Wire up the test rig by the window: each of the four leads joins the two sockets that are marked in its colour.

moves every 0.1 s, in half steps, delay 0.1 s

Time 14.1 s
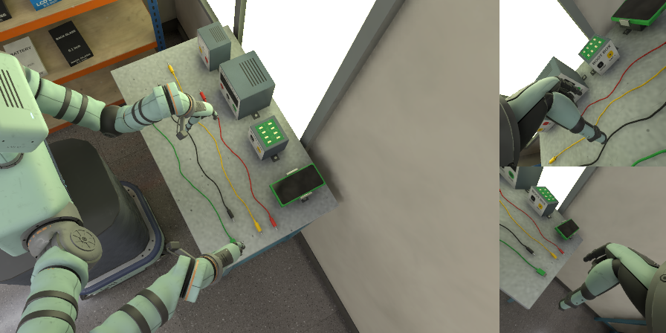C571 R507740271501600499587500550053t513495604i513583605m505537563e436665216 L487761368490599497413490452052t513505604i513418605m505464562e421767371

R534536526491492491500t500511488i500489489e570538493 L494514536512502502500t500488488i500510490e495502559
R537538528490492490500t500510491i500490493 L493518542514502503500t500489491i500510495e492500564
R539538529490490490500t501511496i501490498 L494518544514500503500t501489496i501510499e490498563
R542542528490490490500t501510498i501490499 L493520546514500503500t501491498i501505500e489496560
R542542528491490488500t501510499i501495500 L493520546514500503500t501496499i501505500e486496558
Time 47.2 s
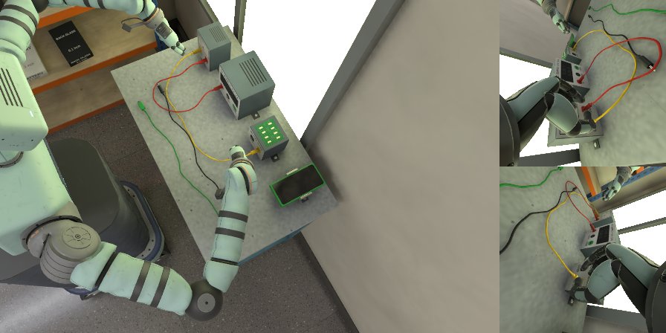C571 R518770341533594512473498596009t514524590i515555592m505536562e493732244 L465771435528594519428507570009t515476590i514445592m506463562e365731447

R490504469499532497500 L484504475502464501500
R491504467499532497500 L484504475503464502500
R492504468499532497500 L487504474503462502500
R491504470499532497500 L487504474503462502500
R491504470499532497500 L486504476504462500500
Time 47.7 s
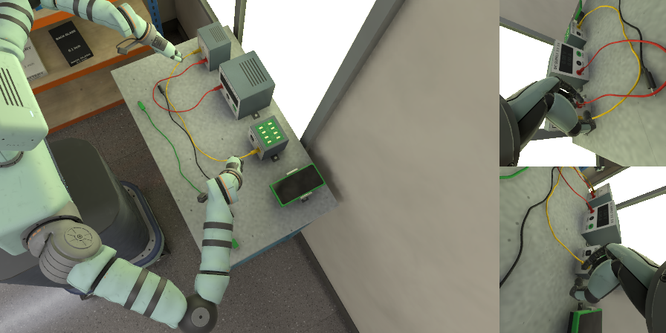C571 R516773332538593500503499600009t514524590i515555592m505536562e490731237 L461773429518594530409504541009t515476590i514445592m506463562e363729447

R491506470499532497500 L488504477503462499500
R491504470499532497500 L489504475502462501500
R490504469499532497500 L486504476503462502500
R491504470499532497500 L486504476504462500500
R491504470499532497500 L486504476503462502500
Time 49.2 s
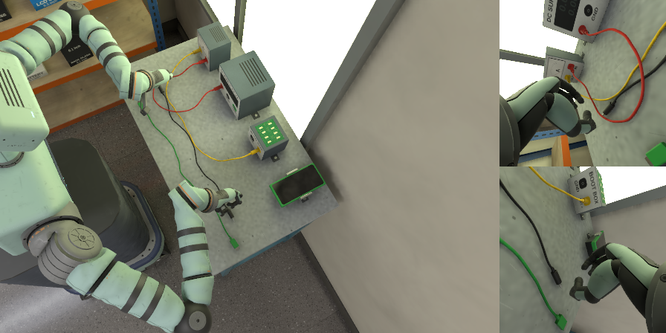C571 R511781308528590466581497559009t514524590i515555592m505536562e487738235 L450781411475589537420503440009t515476590i514445592m506463562e394741438

R498520499498512499500 L498518499501482498500e527482492
R496510500499506497500 L497508498501490498500
hold
R498496499500500500500
L498496499
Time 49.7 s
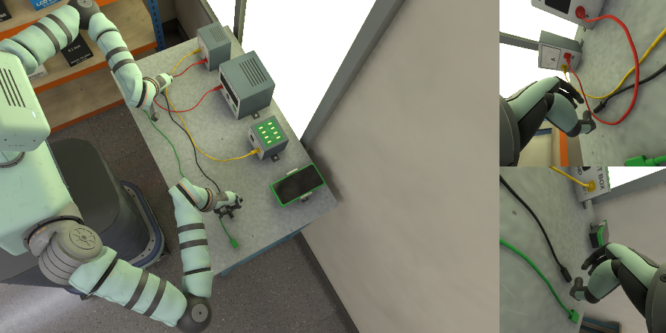C571 R510786307525589462587496550009t514524590i515555592m505536562e487743238 L450785411470589535430504429009t515476590i514445592m506463562e401735437

R498498499t500498501i499502500 L498500499t500501500i500499499
R497514501 L497516501499502502500e492518498
R499532502500502500500t500498500 L497532501497504501500i500499500e488524498
R497530501 L497530501e492520498
R497522501 L497522501e497512498
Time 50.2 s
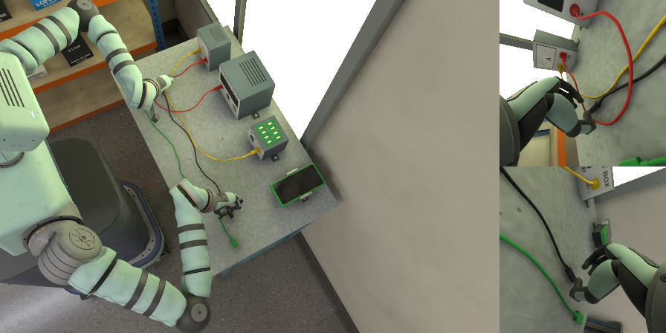C571 R511789307525589462587497549012t514522591i514557592m505536562e486745238 L450789411470589534429503430010t515477590i514444591m506463562e400737437

R498518499 L498518499e501506498
R498514499 L498516499e502502497
R498508499 L498508499e501502498
L498502499500502500500e500502500
hold
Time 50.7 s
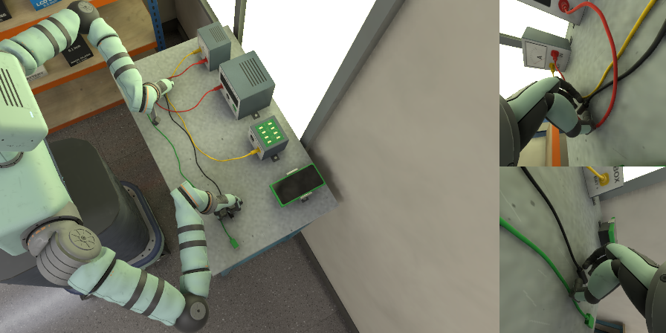C571 R511794307525589462587496549012t514522590i514557591m505536562e485747238 L450794411470589534428503430011t514477590i514444592m506463562e400738436

Rt501499501 Li500501500
R497502501t501502501i500497500 Lt500498501i500503500
R497500501t501504501i501495500 L498500499t501496501i501505500
L498498499
R498498499i500495500 Li501505500
R498498499t501502500i500496500 Li500505500
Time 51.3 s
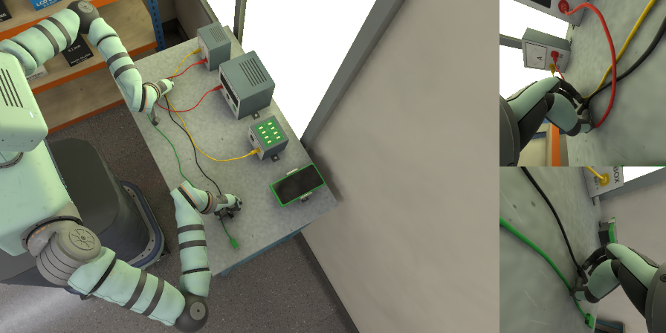C571 R510794307525589462587497549008t514524590i515554591m505536562e485747238 L450794411471589534428503431007t514474590i515446592m506463562e400738437

Rt501502500i501496500 Lt500498500i500505500
Rt501502500i501496500 L496498500i500505500
Rt501502501i501496501 Lt500502500i500501500
Rt500500501i500498501 Lt501498498i501504498m500500499
Rt501500499i500499499 Lt501495497i501507496m500500497
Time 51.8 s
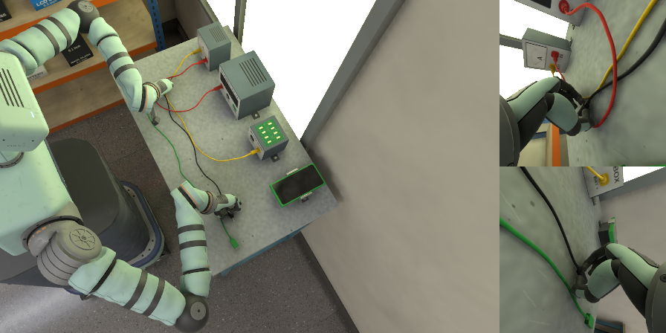C571 R511794307525589462587497549003t514527590i516549591m505536562e485747238 L450794411471589534428503431003t514473591i515450592m506463562e400738437

Rt500503498i500496498m500500498 Lt501493497i501508496
Rt501505497i501495497m500500497 Lm500500497
R498496499t501507497i501493497 L500496496t501492497i502508496m500500497
R497486501t502511495i502490494m500500497 L507490488t501489495i502511494
R499474502500496500500t501509496i501492495 L514482483t501493497i502508496m500500497
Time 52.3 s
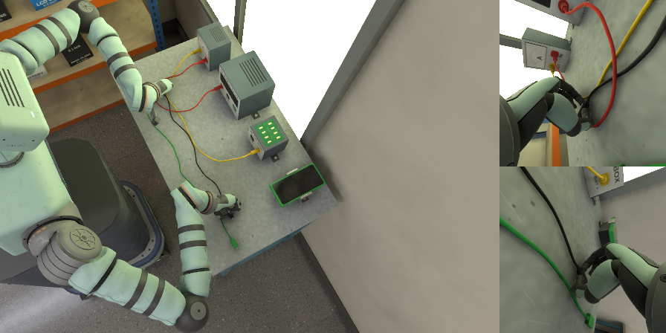C571 R511794307525589462587497549002t514528589i516548591m505537560e485747238 L450794411470589534428503431002t515472589i515452591m506463558e400738437

R502466505497492501500t501507497i501493497m500500497 L516470484500506500500t500495499i499507497
R503460511497486501500t501506498i501495498 L517458491499514502500m500500498e513470501
R505454519496478503500m500500497 L520452497500522504500m500500498e506464506
R506450526495472504500 L524450497499530506500m500500498e498476508
R506456531494470503500m500500498 L526456494499536506500
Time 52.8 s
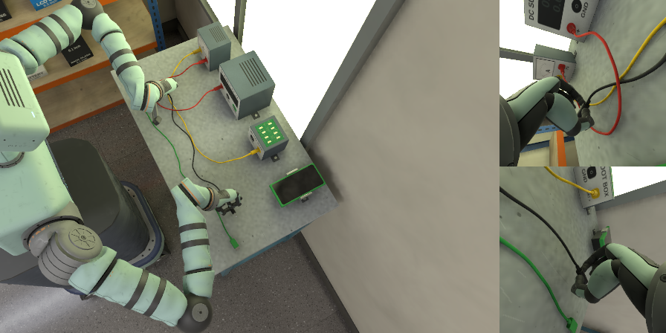C571 R512785310528589463581499558002t515528590i515548591m506537556e487741238 L455786408472589537421501438001t515471590i515452592m506463555e405732436

R502464533494470503500 L527464492499538506500
R500472537495470504500 L527472492499536506500t500494497m500499499
R497480537495468504500m500501499 L526478490499536506500e493512501
R497484539495468504500 L526482487499538506500e494516499
R496486541495468504500 L524484486499538506500t501494497i502507496
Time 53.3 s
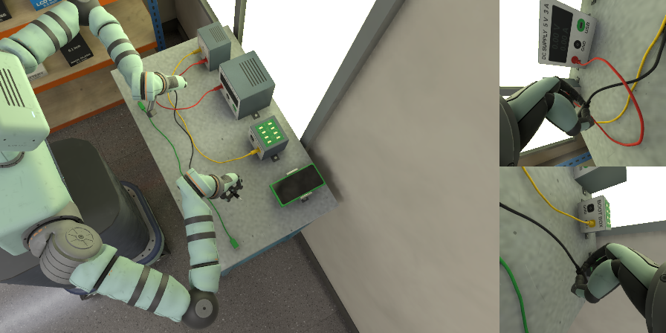C571 R513777319535588467561506579002t515528590i516548591m506537554e491736241 L464777407480588544405495468002t515471590i515452592m506462553e403731438

R496484541494468503500 L525486484499536506500
R496484541494470503500 L525486484499536506500
R497486539495470504500 L524486486499538506500t500495498
R497486539495468504500 L526486487499538506500
R494486540495468504500 L526486487499538506500
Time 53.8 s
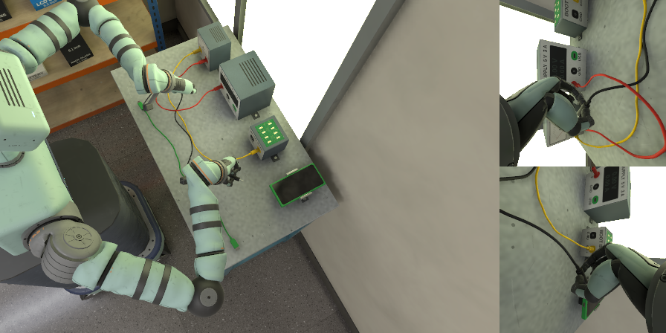C571 R513774331540588473535513593002t515528590i516548591m505538553e493735248 L472774403491587548401488503002t515471590i517452592m506462553e402731438

R495486538496468503500 L526486487499536506500
R497486539496470503500 L526484487499536506500
R497484539495470504500 L527484485499538506500
R497484539494468503500t500506498i501494497 L525486484499538506500t501494498
R496486541494468503500t500508497i501492496 L524486486499536506500t501493497i500509495
